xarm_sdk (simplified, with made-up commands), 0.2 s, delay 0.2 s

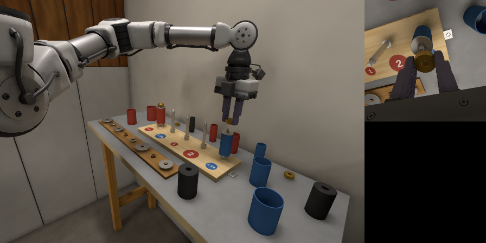R 634 -284 162, 1 1 -100, -47 -88 -1, 25. Base. Camera 137 -335 327, 86 36 -35, 40 -92 4
arm.set_servo_cartesian([634.4, -284.2, 162.0, -179.5, -0.2, -27.9])
arm.set_gripper_position(197)
base.move(0.0, 0.0, 0.0)

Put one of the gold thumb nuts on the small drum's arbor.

arm.set_servo_cartesian([640.8, -281.2, 154.2, -179.3, -0.3, -27.9])
arm.set_gripper_position(158)
